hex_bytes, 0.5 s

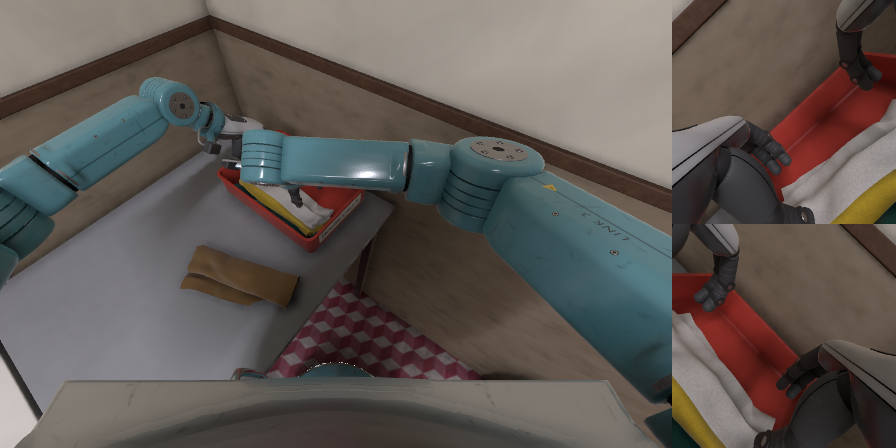R -64 446 371, -4 100 3, 50 -1 86, 50, tips 15 14 125, 21 79 126, 4 79 125. L -188 445 467, 4 100 -2, -66 1 -75, 51, tips 15 -14 124, 21 -79 125, 4 -80 125. Base. Head 0 57. Camera 554, 0 84 54, 100 0 0

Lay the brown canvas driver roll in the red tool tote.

7A55417DF7F98136F55BF8007CA8008018368007FF82D800936B347F78158047005A17FD8378008017C58008067C5800800800800800800
